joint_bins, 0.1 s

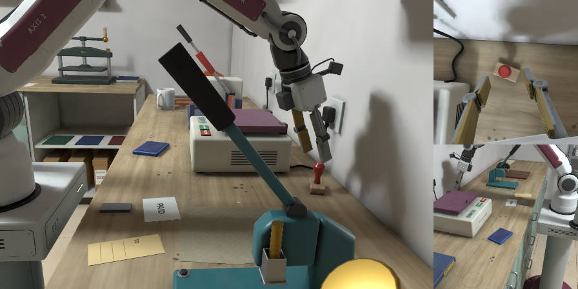R joints -3 36 83 8 38 -18, 698 60 106, 38 11 -92, 27 -96 0, 58. Camera 388 -672 345, 11 95 -30, 99 -10 4

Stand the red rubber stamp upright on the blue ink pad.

127 133 125 127 127 129 93
